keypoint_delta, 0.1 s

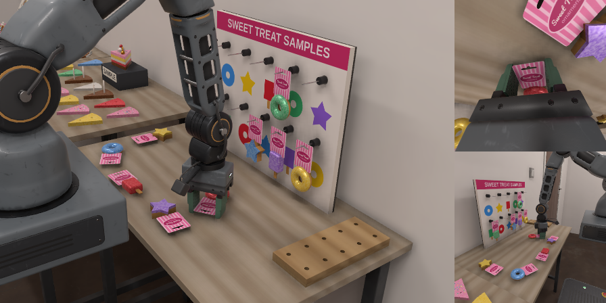R -28 558 889, -1 100 -1, -95 0 33, 48. Camera 571, 1 43 90, 100 -3 0

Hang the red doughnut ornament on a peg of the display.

R500500500481500506519500494
